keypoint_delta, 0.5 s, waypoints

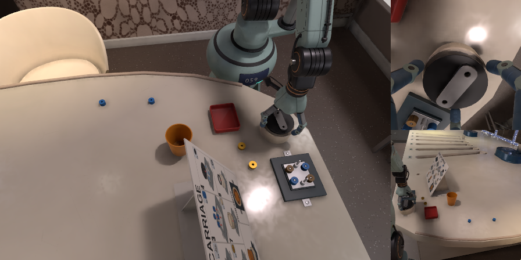R 283 664 461, 0 100 -1, 98 0 22, 99, tips 0 -59 147, 49 28 147, -50 28 147. Base. Camera 723, 0 84 54, 100 -1 0

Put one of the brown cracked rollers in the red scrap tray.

R501480499503500500495500498t500506500i498499500m504499500 B500500500
